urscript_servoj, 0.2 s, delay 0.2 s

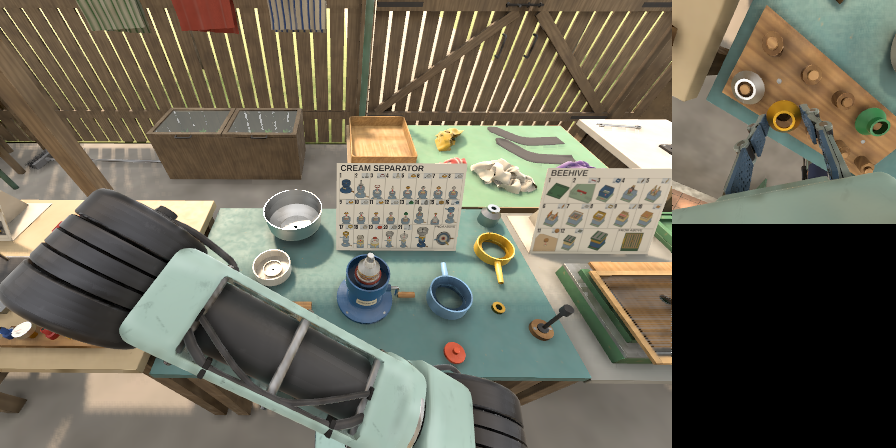R joints -76 53 -20 93 26 38 -8, 285 473 56, 0 1 -100, 77 -64 0, 56. Torso joints 421. Base. Camera 0 135 765, 69 0 -73, 0 -100 0
servoj([-1.3188, 0.9326, -0.3423, 1.6191, 0.4584, 0.6644, -0.1323])
rq_move(152)
set_torso([0.421])
set_base([0.000, 0.000, 0.0000])

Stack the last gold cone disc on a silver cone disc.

servoj([-1.2930, 0.7252, -0.4099, 1.8050, 0.4212, 0.7008, -0.2250])
rq_move(162)
